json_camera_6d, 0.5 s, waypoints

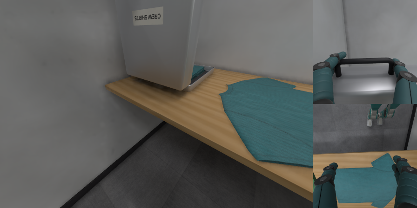R 341 -25 -37, 0 84 55, -77 -35 54, 126, tips 0 -75 146, 12 74 147, -12 74 147. L -10 -528 357, 64 -52 57, 77 41 -49, 116, tips 0 73 146, 12 -52 149, -12 -68 146. Base. Head 40 33. Camera 265, 0 -84 -55
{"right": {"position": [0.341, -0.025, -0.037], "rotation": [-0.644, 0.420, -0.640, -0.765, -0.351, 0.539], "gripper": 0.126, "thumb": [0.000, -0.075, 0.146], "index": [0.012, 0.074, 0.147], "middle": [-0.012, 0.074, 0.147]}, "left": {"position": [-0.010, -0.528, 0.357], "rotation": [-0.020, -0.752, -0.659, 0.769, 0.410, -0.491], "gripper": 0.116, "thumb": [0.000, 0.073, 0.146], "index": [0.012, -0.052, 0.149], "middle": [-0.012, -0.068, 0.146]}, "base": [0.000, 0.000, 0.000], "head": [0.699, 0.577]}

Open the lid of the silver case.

{"right": {"position": [0.341, -0.025, -0.038], "rotation": [-0.644, 0.420, -0.640, -0.765, -0.352, 0.539], "gripper": 0.126, "thumb": [0.000, -0.075, 0.146], "index": [0.012, 0.074, 0.147], "middle": [-0.012, 0.074, 0.147]}, "left": {"position": [-0.012, -0.527, 0.353], "rotation": [-0.025, -0.746, -0.665, 0.767, 0.412, -0.491], "gripper": 0.101, "thumb": [0.000, 0.042, 0.152], "index": [0.012, -0.047, 0.149], "middle": [-0.012, -0.031, 0.150]}, "base": [0.000, 0.000, 0.000], "head": [0.698, 0.577]}
